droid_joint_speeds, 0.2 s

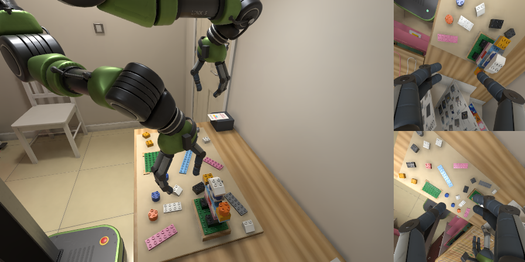R joints -21 60 32 38 -106 72, 673 65 398, 0 0 -100, 70 -72 0, 50, tips 0 -34 145, 12 33 147, -12 33 147. L joints -45 27 68 -35 -74 -106, 548 -170 264, 5 -12 -99, 92 39 0, 66, tips 0 42 145, 12 -41 147, -12 -41 147. Torso joints 828. Base. Camera 499 -471 601, 22 81 -55, 97 -23 5

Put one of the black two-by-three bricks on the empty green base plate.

[0.03, -0.17, 0.36, 0.04, -0.16, 0.08, 0.60, 0.000, 0.000, 0.000, 0.000, 0.000, 0.000, 0.000, 0.000, 0.000, -0.05, 0.02, -0.03, -0.04, -0.03, 0.04, 0.48, 0.000, 0.000, 0.000, 0.000, 0.000, 0.000, 0.000, 0.000, 0.000, 0.000, 0.143, 0.231, -0.01]
